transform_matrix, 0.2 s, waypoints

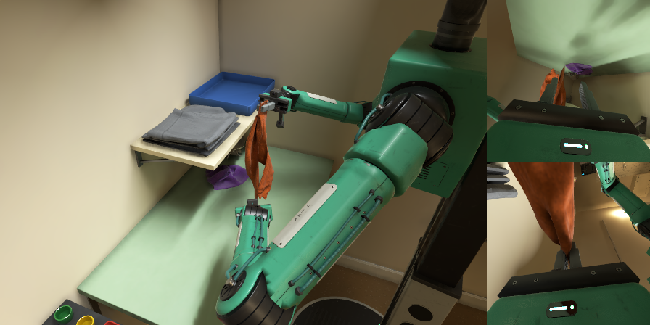R 519 -27 508, 0 99 17, -100 0 1, 6. L 445 134 214, 41 -71 -58, 82 56 -11, 44. Base. Camera 63 836 953, 43 -71 -56, -85 -53 2
right matrix: -0.005 -1.000 0.004 0.519 0.167 0.003 0.986 -0.027 -0.986 0.006 0.167 0.508; gripper: 0.006
left matrix: -0.400 0.821 0.407 0.445 0.433 0.560 -0.706 0.134 -0.808 -0.106 -0.580 0.214; gripper: 0.044
base: 0.000 0.000 0.000

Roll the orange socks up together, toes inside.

right matrix: -0.005 -1.000 0.002 0.519 0.167 0.001 0.986 -0.027 -0.986 0.006 0.167 0.508; gripper: 0.005
left matrix: 0.001 0.896 0.444 0.454 0.624 0.346 -0.700 0.132 -0.781 0.278 -0.559 0.218
